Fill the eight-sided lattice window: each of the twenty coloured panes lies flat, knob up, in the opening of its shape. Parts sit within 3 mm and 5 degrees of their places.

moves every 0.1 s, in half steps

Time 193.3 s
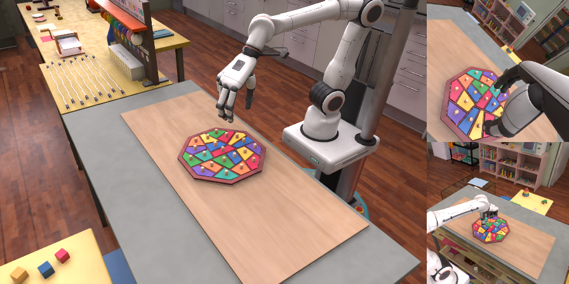C537 R522659500500600501429501429087t521512677i534620678m509621678r486558594l470556585e639588559

hold
hold
hold
hold
hold
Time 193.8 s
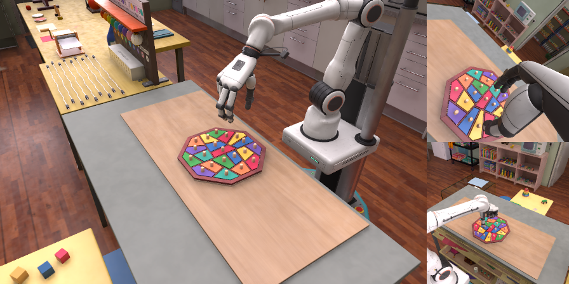C537 R522659500500600501429501429087t521512677i534620678m509621678r486558594l470556585e639588559

done
